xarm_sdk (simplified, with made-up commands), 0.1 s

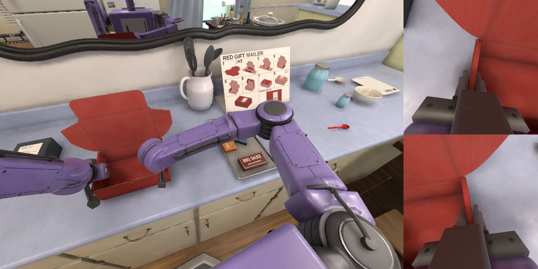R 522 -54 39, 57 -14 -81, -13 -99 8, 15. L 549 183 30, 55 -2 -84, -12 -99 -6, 15. Base. Camera 123 -34 553, 63 -29 -72, -42 -91 0
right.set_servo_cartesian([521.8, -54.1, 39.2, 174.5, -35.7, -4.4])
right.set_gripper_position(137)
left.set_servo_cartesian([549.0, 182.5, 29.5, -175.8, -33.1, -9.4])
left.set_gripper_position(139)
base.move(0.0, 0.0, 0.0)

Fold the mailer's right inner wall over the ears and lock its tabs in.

right.set_servo_cartesian([520.5, -56.9, 40.1, 169.7, -34.8, -3.2])
right.set_gripper_position(0)
left.set_servo_cartesian([548.4, 179.2, 27.5, -173.5, -33.0, -10.6])
left.set_gripper_position(2)
